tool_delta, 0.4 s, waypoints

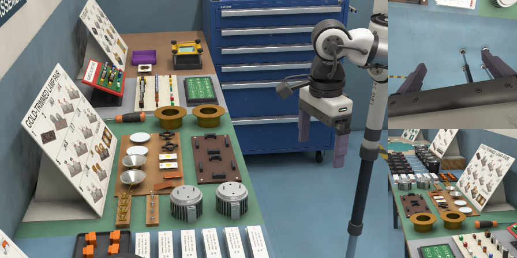R 243 494 929, 0 100 0, -37 0 93, 110. Base. Camera 741, -1 43 90, 100 2 0

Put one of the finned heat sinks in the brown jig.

R502501501500500500500 B564497406
